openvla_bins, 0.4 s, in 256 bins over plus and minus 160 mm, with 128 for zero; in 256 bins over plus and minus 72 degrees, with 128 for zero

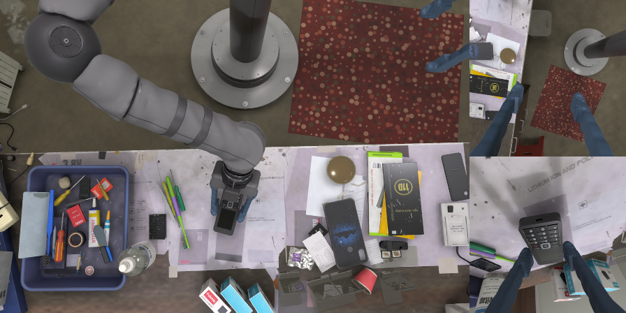R -16 135 835, -13 63 77, 97 25 -5, 50. L 335 -197 560, -18 13 97, -4 -99 12, 80. Camera 901, 1 -12 -99

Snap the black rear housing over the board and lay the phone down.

128 129 138 128 127 128 57 128 128 128 128 128 128 165
